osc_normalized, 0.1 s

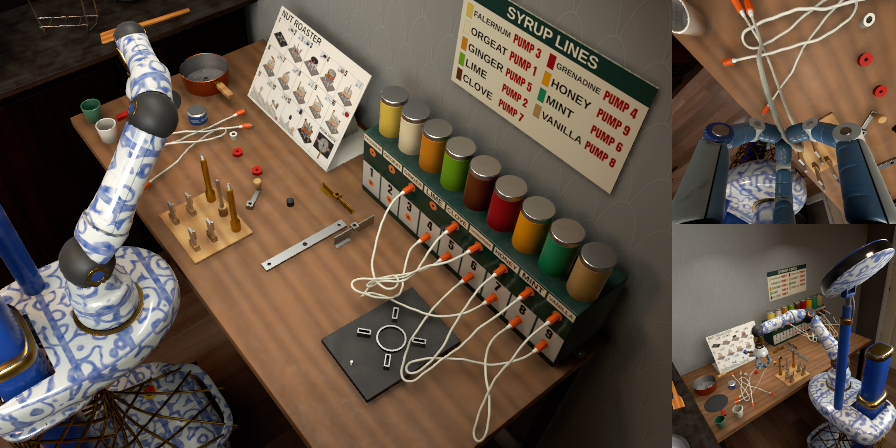R 378 357 196, 1 2 -100, 41 -91 -1, 6, tips 0 -12 133, 10 5 133, -9 5 133. Base. Camera -15 -992 1324, 38 53 -76, 81 -59 0

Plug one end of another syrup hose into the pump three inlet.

[0.004, 0.034, 0.073, 0.026, -0.012, -0.018, 1.00, 0.000, 0.000, 0.000, 0.000, 0.000, 0.000, 0.000, 0.000, 0.000, 0.000, 0.000, 0.000]
